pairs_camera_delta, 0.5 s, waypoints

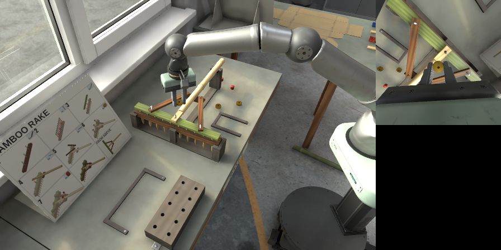R -31 -85 1056, 0 69 72, -94 25 -24, 23. Camera 878, 0 -69 -72

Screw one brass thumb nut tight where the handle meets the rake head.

position x=-13 y=+19 z=-18 rotation rx=-0.1 ry=-0.1 rz=-0.1 grip=-23
